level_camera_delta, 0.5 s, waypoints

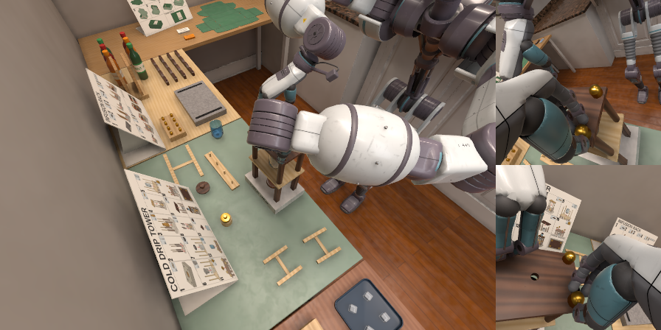R 70 533 571, 0 100 0, -99 0 -11, 16, tips 12 38 152, 35 73 154, 9 77 155. L 78 531 411, -1 100 1, -24 0 -97, 15, tips 22 -40 153, 35 -79 156, 8 -72 154. Base. Camera 861, -3 82 58, 100 4 0

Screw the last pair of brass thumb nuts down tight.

R500501500500500500516t506490500i500512500m500509500 L501503500500500499518t499510499i499490499m501486500 B500500500
